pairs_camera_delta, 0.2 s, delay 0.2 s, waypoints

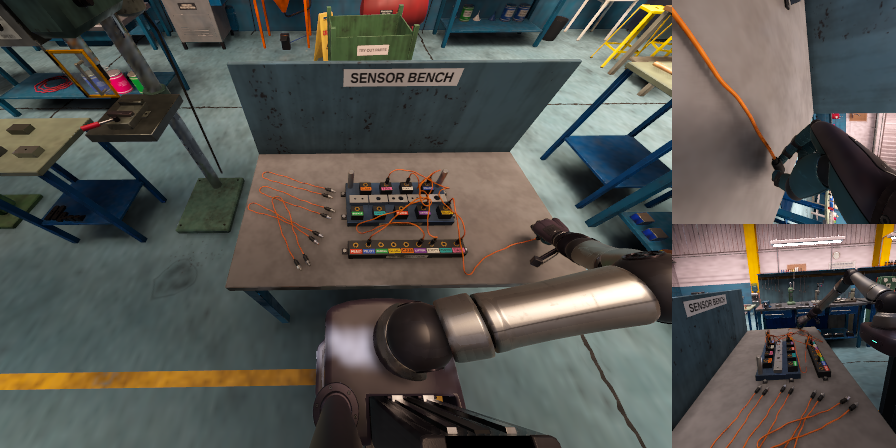R 761 48 831, 60 27 75, -29 -80 52, 3, tips 15 34 124, 16 59 126, 7 45 63, -10 43 56, -22 42 52. Base. Head 0 57. Camera 763, 0 -54 -84

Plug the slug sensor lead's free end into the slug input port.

position x=-8 y=-28 z=-43 rotation rx=+0.3 ry=+0.1 rz=+0.1 grip=-3 thumb thumb_x=+1 thumb_y=+7 thumb_z=-2 index index_x=+1 index_y=-8 index_z=-2 middle middle_x=+0 middle_y=+0 middle_z=+0 ring ring_x=+0 ring_y=+0 ring_z=+0 little little_x=+1 little_y=-1 little_z=+0 | base forward=+0 left=-1 turn_left=+0.0
